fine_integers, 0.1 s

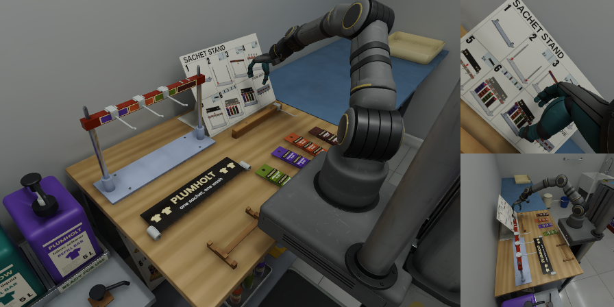R 561 -300 166, 12 1 -99, 99 0 12, 52, tips 12 7 105, 18 72 106, 3 72 106. Base. Camera -43 551 628, 50 -59 -63, -74 -67 4
56116,-29975,16636,21614,21684,1340,5207,1236,690,10457,1758,7161,10555,306,7154,10568,0,0,0

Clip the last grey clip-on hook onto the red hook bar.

53398,-35080,12405,21620,21647,1325,5246,1254,639,10453,1786,7121,10555,310,7173,10571,-14,5,0
